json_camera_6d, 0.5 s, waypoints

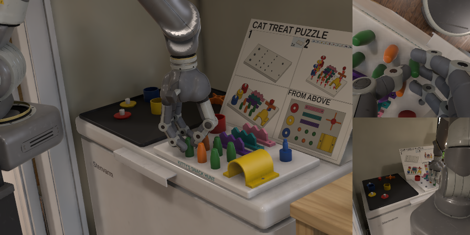R 34 51 1382, 9 93 35, -91 -6 41, 11, tips 0 -12 172, 30 7 175, 0 22 178, -30 8 175. Base. Camera 591, -9 -93 -35
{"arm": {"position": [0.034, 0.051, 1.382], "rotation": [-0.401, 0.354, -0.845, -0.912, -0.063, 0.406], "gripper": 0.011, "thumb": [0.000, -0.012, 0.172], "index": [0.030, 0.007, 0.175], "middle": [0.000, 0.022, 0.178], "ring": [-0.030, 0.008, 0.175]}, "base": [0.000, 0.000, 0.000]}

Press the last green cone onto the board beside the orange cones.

{"arm": {"position": [0.032, 0.047, 1.380], "rotation": [-0.400, 0.351, -0.846, -0.912, -0.060, 0.406], "gripper": 0.000, "thumb": [0.000, -0.002, 0.168], "index": [0.030, 0.007, 0.175], "middle": [0.000, 0.006, 0.174], "ring": [-0.030, 0.008, 0.175]}, "base": [0.000, 0.000, 0.000]}
